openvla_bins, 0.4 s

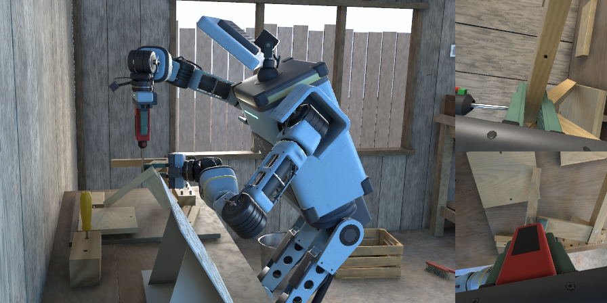R -264 -70 1730, -3 97 23, -29 -23 93, 42. L -257 59 1790, -99 -1 11, 0 99 14, 16. Base. Camera 1405, 2 -98 -21

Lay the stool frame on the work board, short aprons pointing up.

129 88 119 128 128 128 70 127 90 148 52 135 144 16 128 128 128
